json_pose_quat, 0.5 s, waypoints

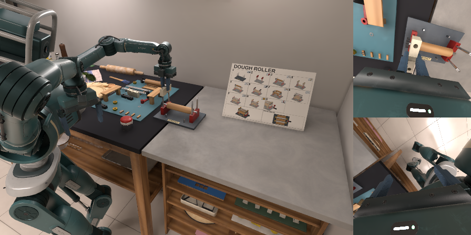R 199 -120 1133, 0 -1 -100, -84 -54 1, 110. L 561 277 1065, 0 0 -100, 76 -65 0, 20. Base. Camera 365 -841 1573, 19 83 -52, 97 -22 0
{"right": {"position": [0.199, -0.120, 1.133], "rotation": [0.003, 0.876, -0.481, 0.000], "gripper": 0.110}, "left": {"position": [0.561, 0.277, 1.065], "rotation": [0.001, -0.909, -0.417, -0.001], "gripper": 0.020}, "base": [0.000, 0.000, 0.000]}

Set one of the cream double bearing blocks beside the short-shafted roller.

{"left": {"position": [0.561, 0.277, 1.051], "gripper": 0.000}}
